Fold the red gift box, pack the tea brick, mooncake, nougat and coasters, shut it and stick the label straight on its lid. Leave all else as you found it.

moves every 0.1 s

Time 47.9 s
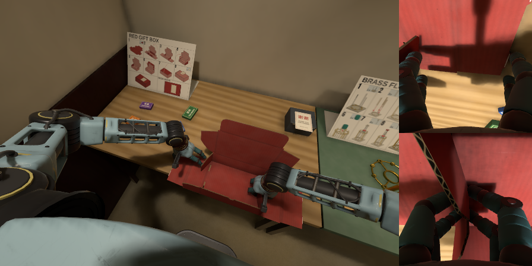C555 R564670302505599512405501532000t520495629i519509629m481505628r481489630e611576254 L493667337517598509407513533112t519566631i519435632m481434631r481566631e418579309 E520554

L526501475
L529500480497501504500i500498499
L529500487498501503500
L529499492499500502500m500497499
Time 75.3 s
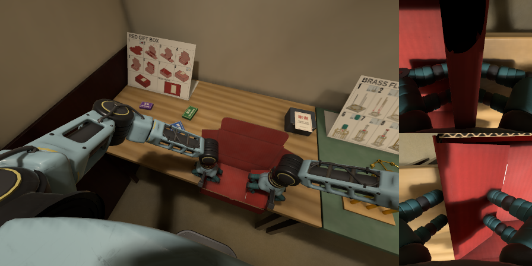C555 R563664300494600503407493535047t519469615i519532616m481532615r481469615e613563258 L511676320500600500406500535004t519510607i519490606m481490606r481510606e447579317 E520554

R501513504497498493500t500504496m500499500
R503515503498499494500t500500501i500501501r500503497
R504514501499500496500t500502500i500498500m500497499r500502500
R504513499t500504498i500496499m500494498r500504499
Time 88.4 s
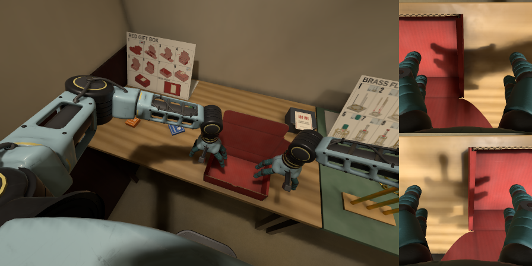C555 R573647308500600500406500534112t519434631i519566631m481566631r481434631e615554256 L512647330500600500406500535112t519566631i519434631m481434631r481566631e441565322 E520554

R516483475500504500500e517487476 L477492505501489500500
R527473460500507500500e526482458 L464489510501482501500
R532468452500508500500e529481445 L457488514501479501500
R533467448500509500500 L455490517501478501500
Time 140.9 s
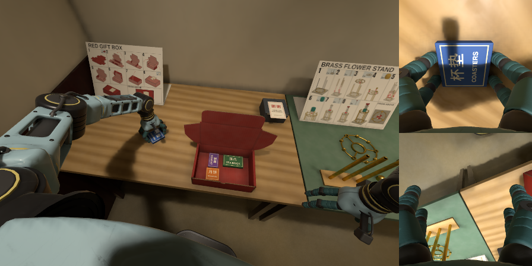C555 R597625274499600500415499553112t519434631i519566631m481566631r481434631e629547208 L447671372500600500418500443067t519540631i519457631m481457631r481541631e423572315 E520554

Lr500495500
Lt500498500i500503500m500502500r500498500
Lt500494500i500509500m500509500r500494500
Lt500491499i500515499m500514499r500489499
Lt500490499i500516499m500516499r500486499
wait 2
L501487496
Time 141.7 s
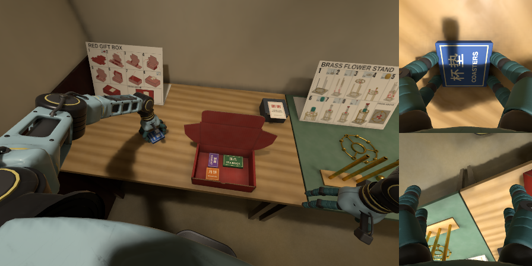C555 R597625274499600500415499553112t519434631i519566631m481566631r481434631e629547207 L447671372500600500418500443064t519538631i519458631m481459631r481539631e423572315 E520554

L503474493
L508463484500503500500e475473496
L513460473500506500500
L519462461500509500500
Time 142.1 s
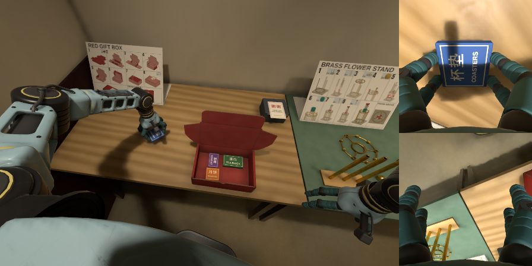C555 R597625274499600500415499553112t519434631i519566631m481566631r481434631e629547207 L449661368500600500416500445064t519538631i519458631m481459631r481539631e416564313 E520554

L524467452500511500500
L528474446500512500500
L529480443499513500500
L532484442499513500500
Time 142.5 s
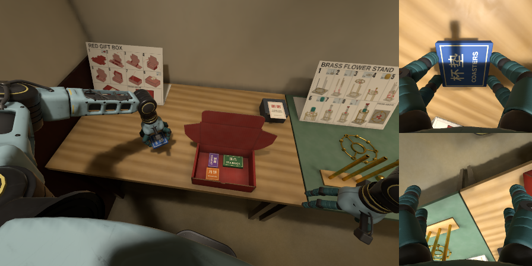C555 R597625274499600500415499553112t519434631i519566631m481566631r481434631e629547208 L458652352500600501410501457064t519538631i519458631m481459631r481539631e407559309 E520554

L534486443499513500500
L539487447499512500500e504498504
L544489452499512500500e515500512
L552490463499513500500e528503520
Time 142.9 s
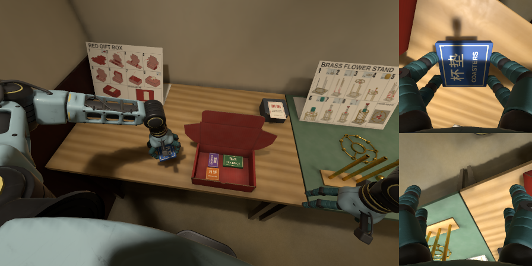C555 R597625274499600500415500553112t519434631i519566631m481566631r481434631e629548208 L469648336500600501405500468064t519538631i519458631m481459631r481539631e407558309 E520554

L558492476499513500500e539505525
L562494492499513500500
L564496504499512499500
L565497505500512499500
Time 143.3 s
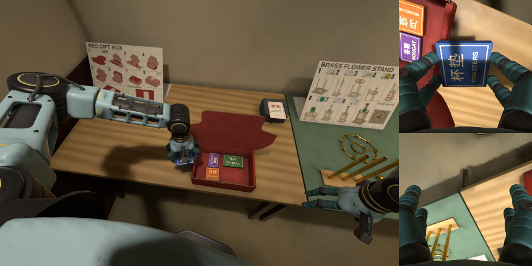C555 R597625274499600500415500553112t519434631i519566631m481566631r481434631e629547208 L491646330499600500401499485064t519538631i519458631m481459631r481539631e422560318 E520554

L565497501500512499500
L565496493501513499500
L564496486500513499500e558506508
L563498480500513499500e559505504
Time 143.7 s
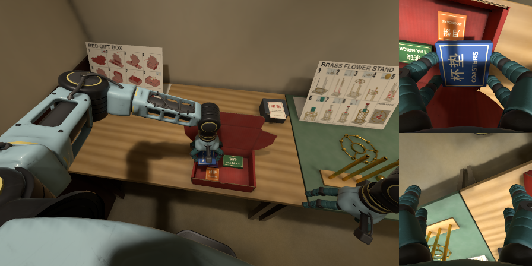C555 R596625274499600500415500553112t519434631i519566631m481566631r481434631e628547208 L510645329500600500400500497064t519538631i519458631m481459631r481539631e441563322 E520554

L560503476501512499500
L553516476501511499500
L545529479501509499500
L532538484
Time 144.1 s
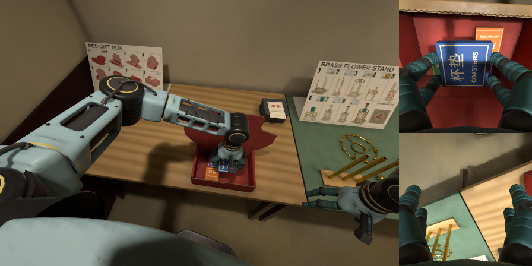C555 R596625274499600500415499553112t519434631i519566631m481566631r481434631e628547208 L531649322499600500401499512064t519538631i519458631m481459631r481539631e460567321 E520554

L521540489
L512537493
L506533496
L502528498
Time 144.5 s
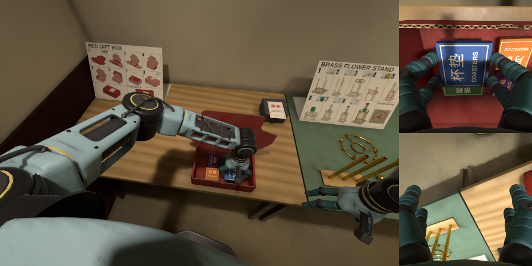C555 R596625274499600500415499553112t519434631i519566631m481566631r481434631e628547208 L537660319500600500401500514064t519538631i519458631m481459631r481539631e468574316 E520554

L500524499
L499519499e508507494
L499515500
L499509499
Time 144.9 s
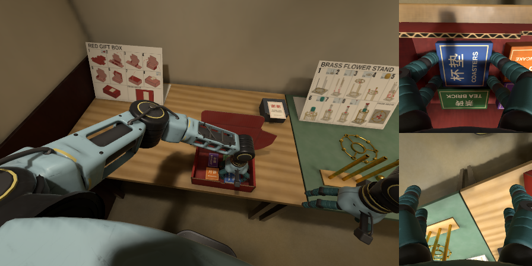C555 R596625274499600500415499553112t519434631i519566631m481566631r481434631e628547208 L538669319500600500401500514064t519538631i519458631m481459631r481539631e470578314 E520554

hold
hold
hold
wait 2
Rt500506500i500494500m500494500r500506500 Lt500493500i500511500m500511500r500490499
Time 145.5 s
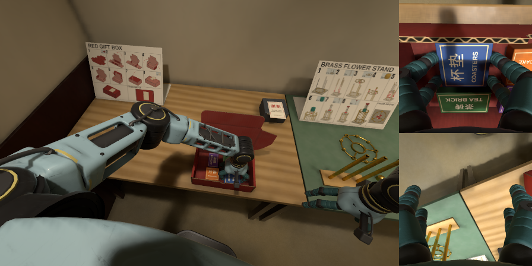C555 R596625274499600500415499553112t519434631i519566631m481566631r481434631e628547208 L538670318500600500401500514064t519538631i519458631m481459631r481539631e471578314 E520554

Rt500512500i500488500m500488500r500512500 Lt500498500i500504500m500504500r500497500
Rt500512500 Lt500501500i500499500m500499500r500501500
Rt500511499i500490499m500489499r500510499 Lt500503500i500497500m500497500r500503500
Rt500511499i500490499m500489499r500510499 Lt500504500i500495500m500495500r500504500
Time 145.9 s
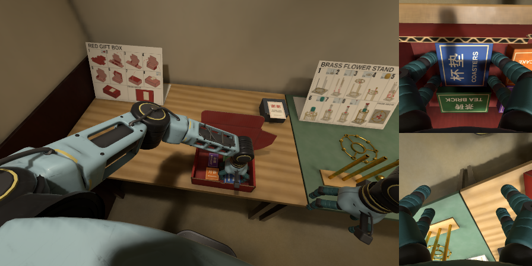C555 R596625274499600500415499553089t519448631i519553631m481553631r481447631e628547208 L538670318500600500401500514069t519541631i519456631m481456631r481541631e471578314 E520554

Rt500512500i500489500m500489500r500511500 Lr500504500
Rt500513500i500489500m500488500r500512500 Lt500504500i500498500m500498500
Rt500513500i500488500m500487500r500512500 Li500501500m500501500
Rt500512500i500489500m500488500r500512500 Li500502500
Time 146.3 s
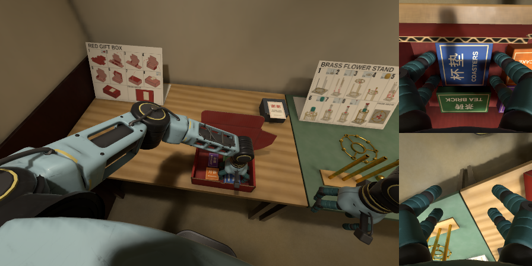C555 R596625274499600500415499553065t519462631i519542631m481541631r481458631e628547208 L538670318500600500401500514075t519544631i519453631m481454631r481544631e471578314 E520554

Rt500512500i500488500m500488500r500512500
Rt500505500i500488500m500488500r500512500
Rt500505500i500489500m500495500r500510500
Rt500503500i500495500m500495500r500505500
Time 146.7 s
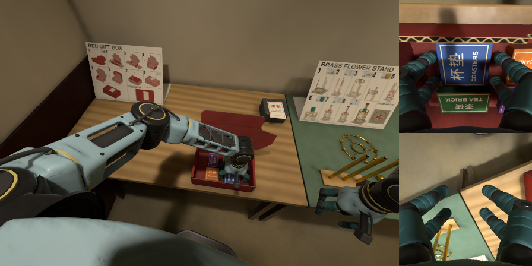C555 R596625274499600500415499553040t519472631i519528631m481529631r481472631e628547208 L538670318500600500401500514074t519545631i519455631m481455631r481544631e471578314 E520554

Rt500502500
Rt500506499i500492498m500490498r500508498
Rt500502500i500495499m500496499r500504499
R496500501t500507498i500489497m500490497r500511497
